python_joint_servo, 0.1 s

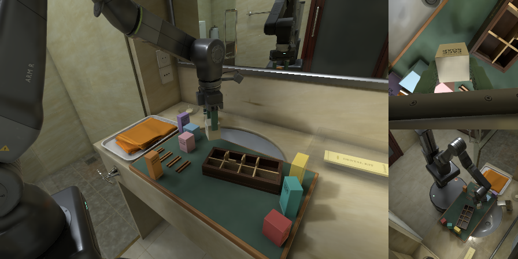R joints -6 43 77 0 60 32, 610 -9 139, 0 0 -100, -44 -90 0, 47. Torso joints 457. Camera 252 -449 463, 46 72 -52, 80 -59 -10
arm.servo_j([-0.102, 0.752, 1.340, 0.001, 1.047, 0.555])
arm.gripper.move(0.047)
torso.move(0.457)

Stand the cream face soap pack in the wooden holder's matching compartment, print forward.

arm.servo_j([-0.014, 0.740, 1.339, 0.002, 1.061, 0.065])
arm.gripper.move(0.045)
